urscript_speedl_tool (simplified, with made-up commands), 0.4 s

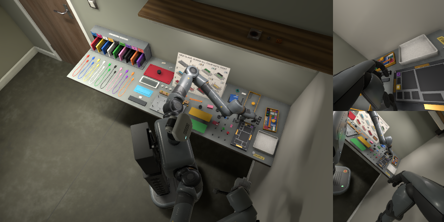R 235 1124 159, 1 97 -24, 50 21 84, 96, tips 17 -13 122, 29 106 123, 6 107 125, -18 107 121. L 444 1455 681, 5 100 0, -100 5 -1, 29, tips 17 -15 108, 27 -78 109, 6 -44 75, -13 -40 66. Base. Camera 2304, -7 88 47, 100 8 0

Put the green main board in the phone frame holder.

right: speedl(in_tool([0.000, 0.000, 0.000, 0.00, 0.00, 0.00]), a=5)
right: rq_move(0)
right: set_thumb([0.000, 0.000, 0.000])
right: set_index([0.000, 0.000, 0.000])
right: set_middle([0.000, 0.000, 0.000])
right: set_ring([0.000, 0.000, 0.000])
left: speedl(in_tool([-0.130, 0.110, -0.005, -0.05, -0.04, -1.15]), a=5)
left: rq_move(176)
left: set_thumb([0.000, 0.000, 0.000])
left: set_index([0.000, 0.000, 0.000])
left: set_middle([0.000, 0.000, 0.000])
left: set_ring([0.000, 0.000, 0.000])
set_base([0.000, 0.000, 0.000])
